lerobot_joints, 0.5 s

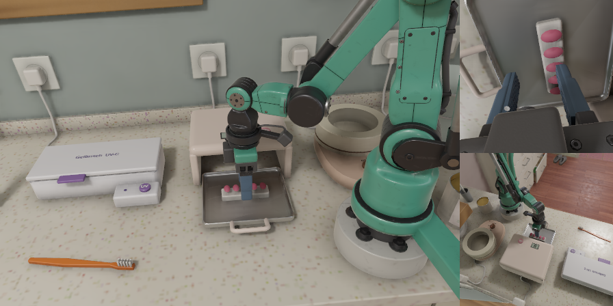R joints 32 8 148 0 90 -27, 200 -123 53, 0 0 -100, -8 -100 0, 38. Camera 273 343 461, -9 -81 -58, -99 14 -5
{"j1.pos": 31.6, "j2.pos": 8.5, "j3.pos": 148.2, "j4.pos": -0.1, "j5.pos": 89.9, "j6.pos": -27.3, "grip.pos": 50}

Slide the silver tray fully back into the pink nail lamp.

{"j1.pos": 7.7, "j2.pos": 2.0, "j3.pos": 149.6, "j4.pos": 0.0, "j5.pos": 89.9, "j6.pos": -3.3, "grip.pos": 0}
